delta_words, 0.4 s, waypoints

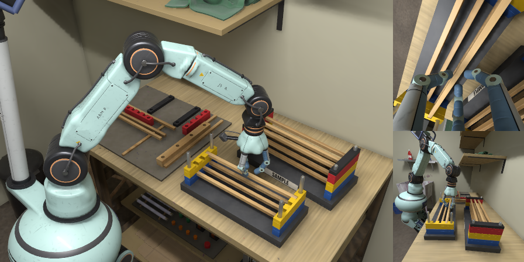R 133 915 968, -5 100 -5, 64 7 76, 26, tips 0 -21 147, 18 10 147, -18 11 147. Base. Camera 1033, -2 61 79, 100 4 0

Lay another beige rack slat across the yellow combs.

R up 30 close 1t500500500i499500500m501500500 B500500500
